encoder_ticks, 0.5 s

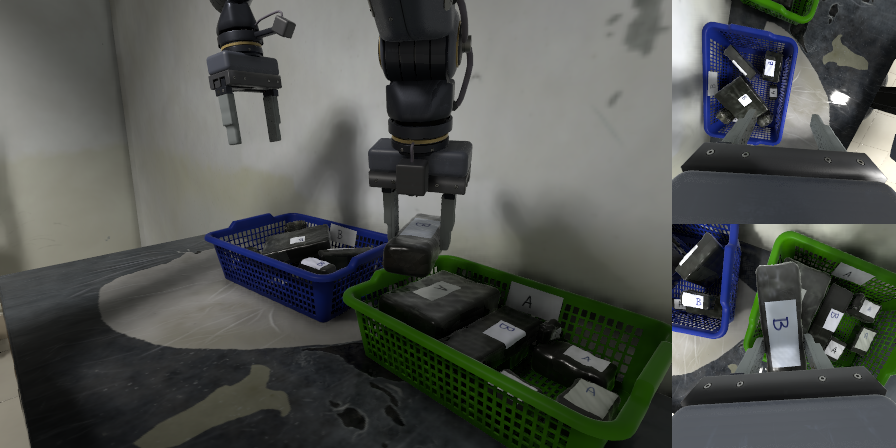R joints 2 49 12 79 -35 46 3, 615 -144 186, 23 10 -97, 40 -92 0, 56. L joints 0 37 15 76 -21 69 -58, 554 144 298, 4 -16 -99, -98 -22 0, 78. Torso joints 520. Camera 210 -426 337, 65 71 -28, 74 -67 1
2067,2606,2189,2942,1646,2567,2081,56,2048,2471,2219,2917,1804,2832,1390,78,520

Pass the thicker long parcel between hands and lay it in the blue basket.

1984,2667,2262,2927,1615,2591,2006,48,2112,2562,2276,2781,1799,2918,1096,78,520
